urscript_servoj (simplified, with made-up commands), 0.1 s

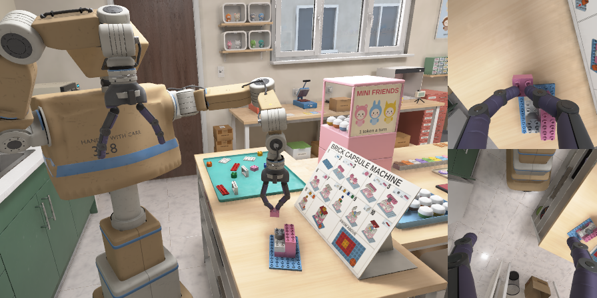R joints 149 -8 -114 72 -83 64 71, 342 -55 419, 0 0 -100, 0 100 0, 126, tips 0 -74 146, 0 74 147. L joints 104 51 -118 97 -72 6 -3, 390 388 102, 0 0 -100, 75 66 0, 6, tips 0 11 146, 0 -12 147. Torso joints 542. Base. Camera 1002 -283 629, -76 57 -33, 61 79 -4
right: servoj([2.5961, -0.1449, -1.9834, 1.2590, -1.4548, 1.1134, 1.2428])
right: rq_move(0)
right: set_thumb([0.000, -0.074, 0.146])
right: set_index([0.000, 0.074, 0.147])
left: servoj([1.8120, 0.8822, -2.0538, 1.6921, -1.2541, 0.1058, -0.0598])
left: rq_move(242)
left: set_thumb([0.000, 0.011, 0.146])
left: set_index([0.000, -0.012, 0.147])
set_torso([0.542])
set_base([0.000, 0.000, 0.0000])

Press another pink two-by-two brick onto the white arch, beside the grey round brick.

left: servoj([1.7930, 0.7607, -2.0310, 1.5555, -1.2616, 0.1562, -0.0503])
left: rq_move(255)
left: set_thumb([0.000, 0.004, 0.143])
left: set_index([0.000, 0.000, 0.142])
set_base([0.000, 0.000, -0.0001])
